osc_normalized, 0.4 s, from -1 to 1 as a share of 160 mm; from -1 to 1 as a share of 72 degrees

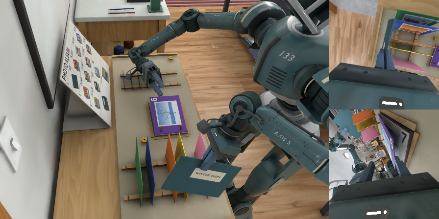R 442 -217 87, -34 90 -26, -1 -28 -96, 56. L 447 283 235, 39 9 -92, -9 -99 -14, 3. Base. Camera 698 691 884, -21 -69 -70, -97 25 5

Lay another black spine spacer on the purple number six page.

[-0.059, -0.221, 0.139, -0.094, -0.137, 0.125, 0.68, 0.000, 0.000, 0.000, 0.000, 0.000, 0.000, 0.99, 0.000, 0.000, 0.000]
